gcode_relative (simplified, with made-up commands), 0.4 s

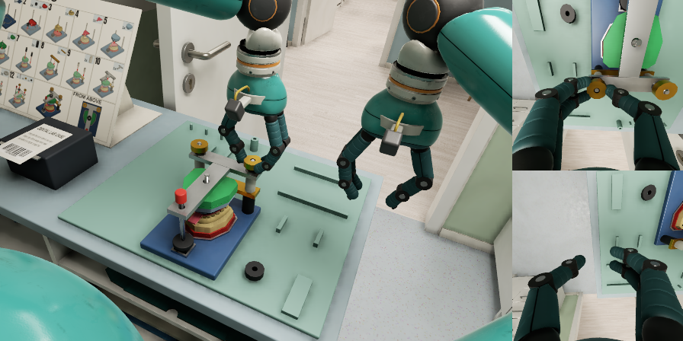R 453 -238 159, 0 1 -100, 1 100 1, 35, tips 0 -26 145, 12 26 147, -12 25 147. L 469 -46 135, 0 -3 -100, 3 100 -3, 18, tips 0 19 145, 12 -17 146, -12 -16 146. Base. Camera 24 -224 467, 75 29 -60, 41 -91 8

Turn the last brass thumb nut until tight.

T2 G91 G1 X0.0 Y-0.9 Z-0.7 A0.0 B0.0 C-32.2 S3.4
T2 M100 (thumb) 0.0 -1.3 -0.6
T2 M100 (middle) 0.0 1.5 0.0
